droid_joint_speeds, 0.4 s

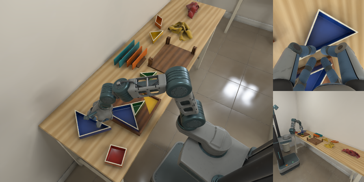R joints -10 -30 19 97 3 47 88, 598 317 106, 26 17 -95, 62 -78 4, 24, tips 0 -22 158, 21 0 157, 0 21 158, -22 0 158. Torso joints 576. Base. Camera 163 541 963, 38 -47 -80, -76 -65 2

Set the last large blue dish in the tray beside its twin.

[-0.40, 0.10, 0.35, -0.38, 0.41, 0.04, 0.76, 0.85, 0.000, 0.000, 0.000, 0.000, 0.000, 0.000, 0.000, 0.000, 0.000, 0.000, 0.000, 0.000, 0.000, 0.000, 0.000, 0.000]
